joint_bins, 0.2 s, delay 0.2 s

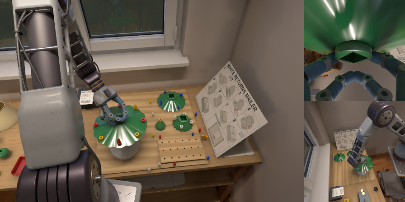R joints -18 46 114 -31 61 76, 573 7 252, -38 -60 -70, 84 -54 0, 48, tips 19 -32 146, 18 32 146, -18 4 146, -18 -6 146. Torso joints 546. Base. Camera 68 -199 908, 68 10 -73, 12 -99 -2

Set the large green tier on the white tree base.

128 144 122 124 118 135 67 128 128 128 128 128 128 128 128 128 128 128 128 128 128 128 128
